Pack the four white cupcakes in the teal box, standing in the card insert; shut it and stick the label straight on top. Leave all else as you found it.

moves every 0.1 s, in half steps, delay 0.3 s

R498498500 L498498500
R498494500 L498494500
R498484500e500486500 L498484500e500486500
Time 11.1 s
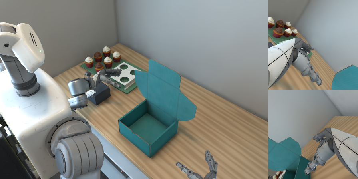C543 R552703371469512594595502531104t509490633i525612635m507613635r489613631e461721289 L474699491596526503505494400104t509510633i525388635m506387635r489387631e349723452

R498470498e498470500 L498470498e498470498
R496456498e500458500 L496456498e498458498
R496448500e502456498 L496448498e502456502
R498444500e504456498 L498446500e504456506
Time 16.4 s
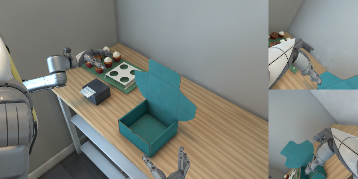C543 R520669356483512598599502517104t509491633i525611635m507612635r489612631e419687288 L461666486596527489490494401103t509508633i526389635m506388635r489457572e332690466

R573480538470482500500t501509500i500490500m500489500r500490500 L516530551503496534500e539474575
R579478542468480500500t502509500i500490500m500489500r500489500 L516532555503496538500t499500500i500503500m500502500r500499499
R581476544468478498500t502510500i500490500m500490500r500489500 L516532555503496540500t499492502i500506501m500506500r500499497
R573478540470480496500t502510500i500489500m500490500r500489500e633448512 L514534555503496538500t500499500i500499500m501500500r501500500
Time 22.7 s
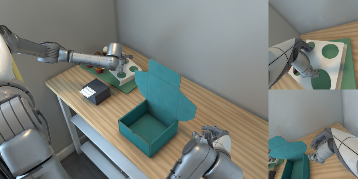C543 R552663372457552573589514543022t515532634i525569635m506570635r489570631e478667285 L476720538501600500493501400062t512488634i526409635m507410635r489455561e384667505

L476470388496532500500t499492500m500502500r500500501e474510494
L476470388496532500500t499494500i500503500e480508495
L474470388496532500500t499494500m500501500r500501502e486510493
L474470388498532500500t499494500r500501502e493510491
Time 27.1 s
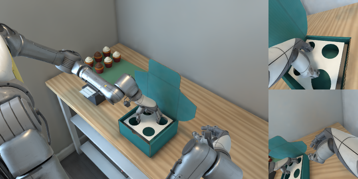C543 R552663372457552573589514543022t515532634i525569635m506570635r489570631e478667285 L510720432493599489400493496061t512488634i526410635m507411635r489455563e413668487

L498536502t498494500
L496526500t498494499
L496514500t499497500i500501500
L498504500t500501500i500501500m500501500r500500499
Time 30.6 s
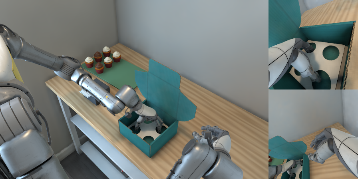C543 R552663372457552573589514543022t515532634i525569635m506570635r489570631e478667285 L510732432493599490400493493095t510505634i526393635m507395636r489457571e412673481

L454402531500466500500t501492500i500510500m500509500
L437414543500464500500t502490500i500505500m500505500
L424426554502464500500t501497500i500505500m500505500
L415436560502466502500t501497500i500504500m500504500e456502531
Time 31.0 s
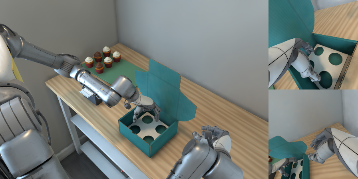C543 R552663372457552573589514543022t515532634i525569635m506570635r489570631e478667285 L508717433496599490403494477089t510502634i525397635m507397635r489457571e412671483

L413442564502466502500t500499500i500501500m500501500e453500533
L415448568502466502500t500494500i500502500m500502500r500500499e452502530
L416458574502466502500t500499500i500501500r500500501e448504526
L418468580502464502500t500499500i500502500r500500501e442504526
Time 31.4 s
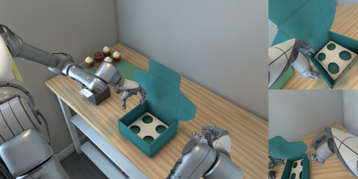C543 R552662372457552573589514543022t515532634i525569635m506570635r489570631e478667285 L491699445499599489413494451073t511494634i525406635m507405635r489457571e402673489

L421478588502464502500i501500500e438502525
L425486595502464502500i500499500e434498527
L429494597502464502500i500499500e430496525
L432502599502464502500e428494523
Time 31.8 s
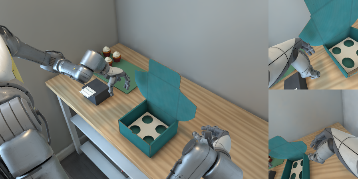C543 R552663372457552573589514543022t515532634i525569635m506570635r489570631e478667285 L475691461502599490429495430069t512492634i526407635m507406635r489457571e390674495

L436510602502464502500e428492521
L440516604502464502500e428490519
L442520604502466502500e433488515
L444524606502466502500e435488513
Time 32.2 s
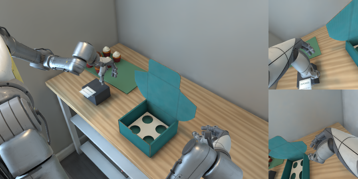C543 R552663372457552573589514543022t515532634i525569635m506570635r489570631e478667285 L461690481504600491449494414069t512491634i526406635m507406635r489457572e375673500

L446526604502466502500e441488510
L448526604504466500500e447488508
L448526604504466500500e453488507
L448526604502466500500e460488505
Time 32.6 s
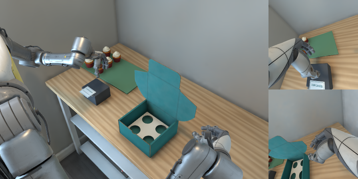C543 R552663372457552573589514543022t515532634i525569635m506570635r489570631e478667285 L449695503505600492472494404069t512491634i526406635m507406635r489457572e359671504

L448526602502468500500e468488504
L448526602502468500500e474488504
L448526602502466502500e482490505
L448524602504466500500e490490505
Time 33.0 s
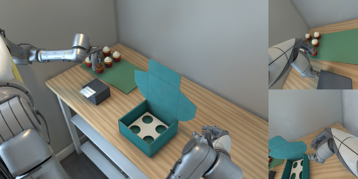C543 R552662372457552573589514543022t515532634i525569635m506570635r489570631e478667285 L439700525506600494496495400069t512491634i526406635m507406635r489457572e349669505

L448526602504466500500e493490508
L450526603502468500500
L453524595502470500500
L458520583502472500500
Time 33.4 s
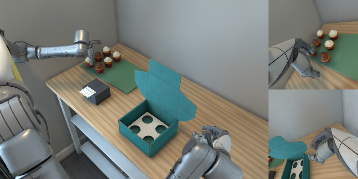C543 R552663372457552573589514543022t515532634i525569635m506570635r489570631e478667285 L429706547506600497520495402069t512491634i526406635m507406635r489457572e344666506

L467516564502478500500
L477510544502486502500
L486504525502492502500
L495500508502496500500
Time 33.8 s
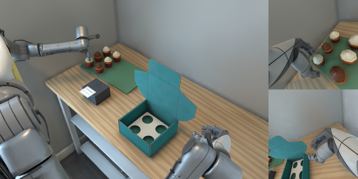C543 R552662372457552573589514543022t515532634i525569635m506570635r489570631e478667285 L419711566507600498540495408069t512491634i526406635m507406635r489457572e344665507

L498500500
hold
hold
hold
